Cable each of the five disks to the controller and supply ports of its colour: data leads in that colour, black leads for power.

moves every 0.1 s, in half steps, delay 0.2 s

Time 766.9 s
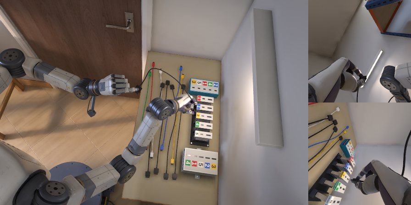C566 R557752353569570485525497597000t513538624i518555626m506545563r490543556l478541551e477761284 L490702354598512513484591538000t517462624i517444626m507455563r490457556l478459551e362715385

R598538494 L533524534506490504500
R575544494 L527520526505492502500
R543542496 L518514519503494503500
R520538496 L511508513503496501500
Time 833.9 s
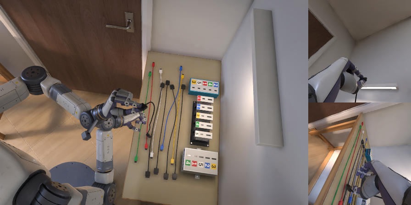C566 R493783342559574468547500588030t515524625i524569625m506569625r490540566l478539560e454780262 L493679325597483483509590458000t516465624i517447626m507455563r490457556l478458551e383722370

hold
R499502498505506496500
R501504497510512492500
R502506495515516488500
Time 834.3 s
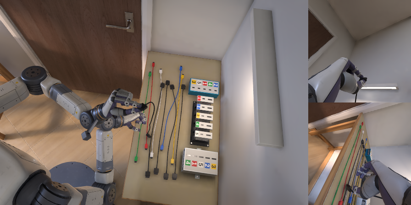C566 R493783342559574468548499588030t515524625i524569625m506569625r490540566l478539560e454780261 L493679325597483483509590458000t516465624i517447626m507455563r490457556l478458551e383722370

R503506492518520485500
R503508490517522483500
R503510492517524483500
R505512492519524482500
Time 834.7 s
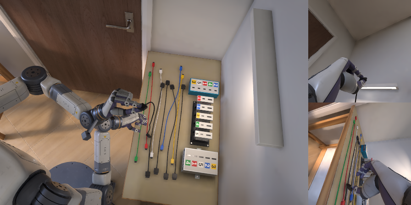C566 R494784340562571468558484580030t515524625i524569625m506569625r490540566l478539560e450782259 L493679325597483483509590458000t516465624i517447626m507455563r490457556l478458551e383722370

R509514490519524482500e501502491
R512516487517522483500e507500491
R518520486516520485500
R518522486513514489500
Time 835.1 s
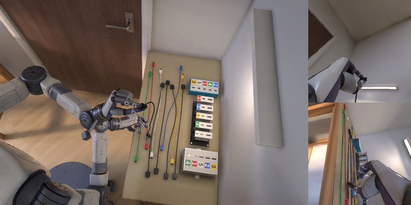C566 R496786338566568467567467566030t515524625i524569625m506569625r490540566l478539560e449782258 L493679325597483483509590458000t516465624i517447626m507455563r490457556l478458551e383722370

R517520489506508493500
R512512493503504497500
R506504498
hold
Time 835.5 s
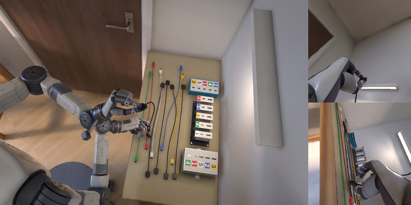C566 R499790336567566466570460559030t515524625i524569625m506569625r490540566l478539560e449782256 L493679325597483483509590458000t516465624i517447626m507455563r490457556l478458551e383722370

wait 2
R509508495502498499500t500506500i500496500m500496500
R516518487505498496500
R522522485i500496500m500496500
R519518488t500503499i500499500m500499500
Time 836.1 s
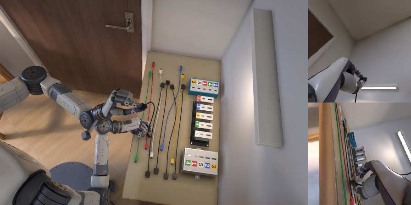C566 R500791335568566467569459559026t515527625i524567625m506568625r490540566l478539560e450782254 L493679325597483483509590458000t516465624i517447626m507455563r490457556l478458551e383722370

R510510494502500499500t501509497i500496499m500496499r500500498l501500498
Rt500503499i500499500m500499500r500500499l501500500
R500500500t500509498i499496499m500495499r500500498l500500498
Rt499498502i500498501m500497501r500500501l500500501
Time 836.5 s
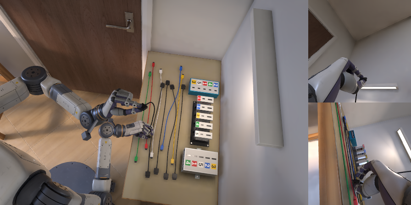C566 R503794333569565468569456558014t516534623i524564625m506564625r490540565l479539559e450782251 L493679325597483483509590458000t516465624i517447626m507455563r490457556l478458551e383722370

Rt499499502i500497501m500496501
Rt500499502i501497501m500496501
Rt500504500i500495500m500495500
Rt500506500i500494500m500494500
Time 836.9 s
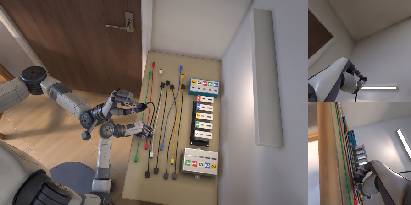C566 R503794333569565468568456558011t515535624i523561626m506560626r490540566l479539559e450782251 L493679325597483483509590458000t516465624i517447626m507455563r490457556l478458551e383722370

Rt500501499i500497499m500499499
Rt501511497i499494498m500494498r500500499l500500499
Rt502520493i498490496m499490495r500500497l500500497
R500500500t503526490i497488495m499487494l501500497
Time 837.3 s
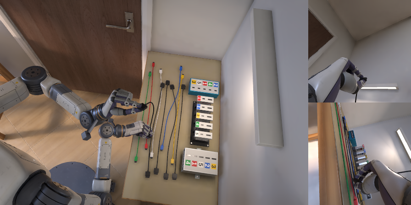C566 R503794333569565468568456558007t515535625i524557626m507557626r490540566l479539560e450782251 L493679325597483483509590458000t516465624i517447626m507455563r490457556l478458551e383722370

R500496500r500500497
R500492500r500500497l501501497
R500484500
R500480500r500500497
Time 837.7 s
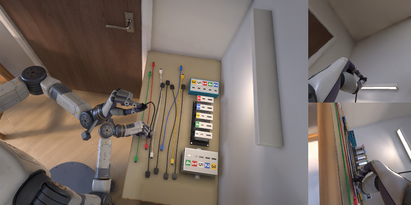C566 R503793333569565468568456558003t515538625i523556625m507556626r490540563l479539557e450782251 L493679325597483483509590458000t516465624i517447626m507455563r490457556l478458551e383722370

R500478500r500500497l500500498
R500480500
R500486500r500501497l500500498
hold
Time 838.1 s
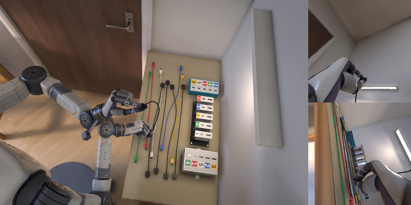C566 R503790333569565468568456558003t515538625i523556625m507556626r490540559l479540553e451782252 L493679325597483483509590458000t516465624i517447626m507455563r490457556l478458551e383722370

hold
Rr499501499l500501499
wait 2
R504482500498500501500r500502499l500501499 L496502501503502501500
R511460500494500502500 L491506505508504503500
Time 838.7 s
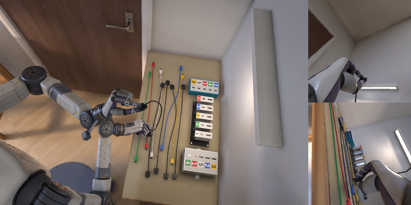C566 R503788333569565468568456558003t515538625i523556625m507556626r490541556l478541551e451782252 L493679325597483483509590458000t516465624i517447626m507455563r490457556l478458551e383722370

R523438499484502504500e528490532 L487508510513506506500
R536430499473506508500e537484552 L482512514516506509500
R554422501464510512500e547476572 L480514514521506511500
R566424500456514515500e547468587 L480518521524506512500
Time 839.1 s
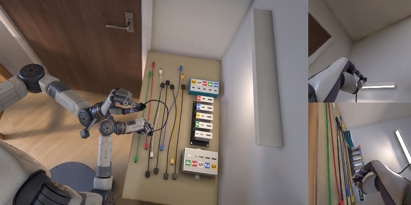C566 R506780333567564463570462561003t515538625i523556625m507556626r490543556l478542550e456780258 L491680326597486479505593464000t516465624i517447626m507455563r490457556l478458551e379720374

R573428500450518515500e534464598 L480520525525506514500
R574436497446518517500e518462600 L481524529525504514500
R577442498447516518500e522456595 L484524530524502512500
R580444501448512520500e542444580 L489526532524500512500
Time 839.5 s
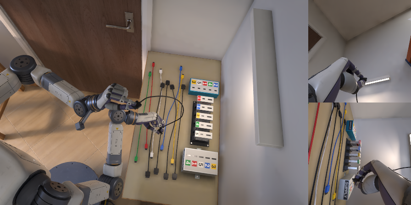C566 R519765332555555438579489560003t515538625i523556625m507556626r490543556l478542550e463773277 L487684330597499474496598479000t516465624i517447626m507455563r490457556l478458551e370714382

R586444512452504521500e544438575 L495528536524498512500
R590446523460490524500e536438565 L498528539524496512500
R577460539480472525500 L502530544522492513500
R557476548502456523500 L504530543520490512500e482478509
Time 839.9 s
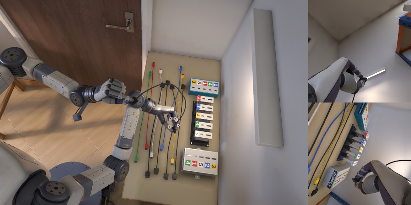C566 R536753332544537418582521553003t515538625i523556625m507556626r490543556l478542550e471762292 L485690337596511476488599496000t516465624i517447626m507455563r490457556l478458551e363709386

R537492552521448520500 L508530544519490510500e488482507
R525502548531448518500 L510530543518488508500e491490504
R523508547536448516500 L514530548516486507500e496494501
R526512546538450515500 L516530547513486506500e500494500
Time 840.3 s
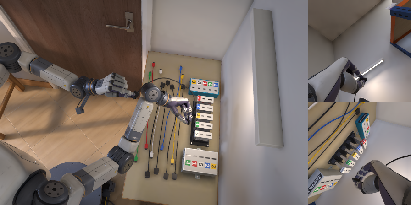C566 R547749342559547434559531574003t515538625i523556625m507556626r490543556l478542550e473758294 L487697346597521484480598509000t516465624i517447626m507455563r490457556l478458551e360706387

R542522542536450516500 L518532547513484506500e504502499
R562522538534454517500 L522528545510484505500e507500497
R588528522526466511500 L524530544510484505500e511502496
R605530506517482506500 L523526543510484503500e515506494
